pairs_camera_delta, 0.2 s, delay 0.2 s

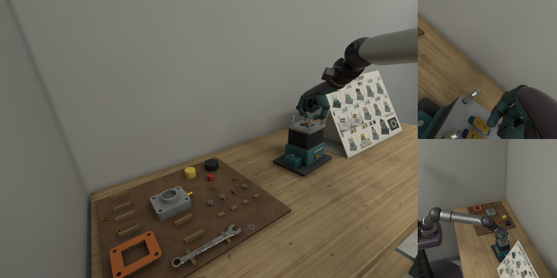R 355 -68 704, 12 90 41, -54 -29 79, 10, tips 18 30 106, 17 65 108, 6 44 74, -10 40 66, -22 39 59. Base. Camera 417, -9 -91 -40

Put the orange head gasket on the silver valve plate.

position x=-24 y=-28 z=-28 rotation rx=-0.1 ry=+0.0 rz=+0.0 grip=-1 thumb thumb_x=+0 thumb_y=+0 thumb_z=+0 index index_x=+0 index_y=+0 index_z=+0 middle middle_x=+0 middle_y=+0 middle_z=+0 ring ring_x=+0 ring_y=+0 ring_z=+0 little little_x=+1 little_y=+0 little_z=-1 | base forward=+0 left=+0 turn_left=+0.0
